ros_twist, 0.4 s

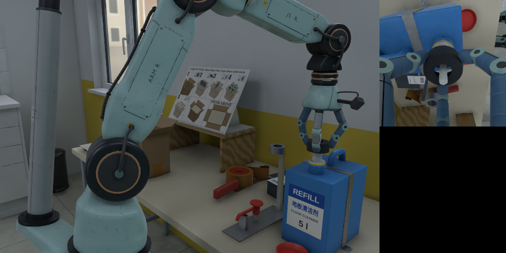R 398 -252 288, 0 0 -100, -65 76 0, 47, tips 0 -31 146, 28 16 146, -28 16 146. Base. Camera -386 -494 524, 74 63 -24, 65 -76 -1

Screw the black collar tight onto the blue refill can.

twist: {linear: {x: -0.001, y: 0.000, z: -0.069}, angular: {x: 0.00, y: 0.00, z: 0.00}}
gripper: {position: 0.032}
thumb: {thumb_x: 0.000, thumb_y: 0.000, thumb_z: 0.000}
index: {index_x: 0.000, index_y: 0.000, index_z: 0.000}
middle: {middle_x: 0.000, middle_y: 0.000, middle_z: 0.000}
cmd_vel: {linear: {x: 0.000, y: 0.000}, angular: {z: 0.000}}
